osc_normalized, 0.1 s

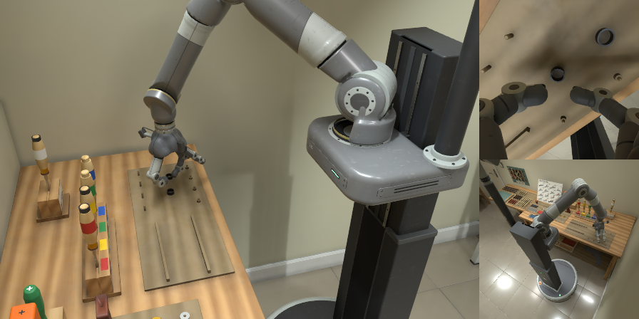R 476 -349 913, 0 0 -100, -78 -62 0, 26, tips 0 -26 158, 30 125 157, 0 23 160, -30 125 157. Base. Camera 631 819 1721, -26 -80 -54, -95 31 1

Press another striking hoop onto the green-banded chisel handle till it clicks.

[0.000, 0.000, 0.000, 0.000, 0.000, 0.000, 0.66, 0.000, 0.000, 0.000, 0.000, 0.000, 0.000, 0.000, 0.000, 0.000, 0.000, 0.000, 0.000, 0.000, 0.000, 0.000]
